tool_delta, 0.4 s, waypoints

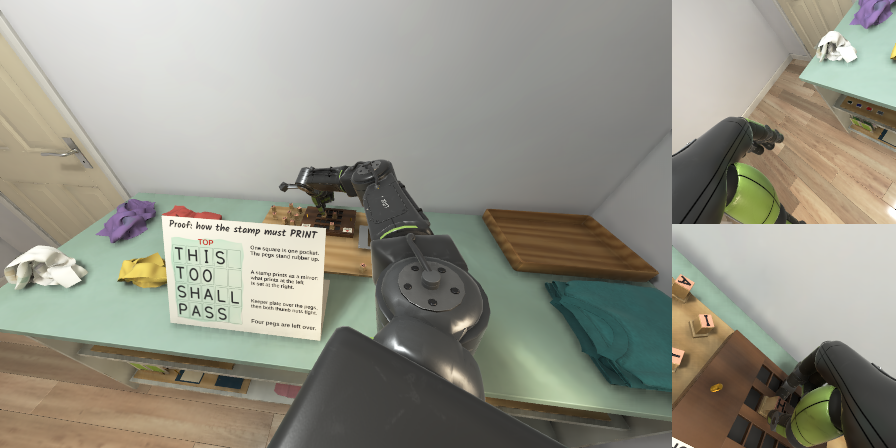R -50 552 738, 20 98 -4, 16 0 99, 4, tips 15 33 124, 16 59 125, 6 45 63, -10 43 56, -22 41 51. L -569 242 -70, 0 100 0, 87 0 -50, 96, tips 15 12 123, 21 -106 124, 4 -106 125, -13 -107 122, -28 -104 102. Base. Head -60 40. Camera 616, 0 65 76, 100 0 0

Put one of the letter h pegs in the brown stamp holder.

R501500506500500500496t501511497i502489496m500500500r500500500l501499501 L499500500500500500500 B500500500 E501500
